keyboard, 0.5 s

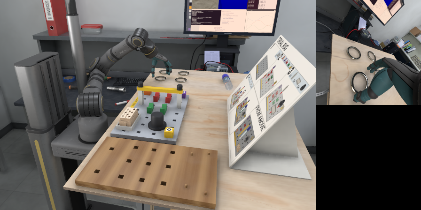R 11 410 1168, 1 100 1, 89 -1 45, 68, tips 12 -2 104, 18 79 106, 4 79 105. Base. Camera 438, 0 44 90, 100 1 0

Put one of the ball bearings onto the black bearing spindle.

> a1 f16
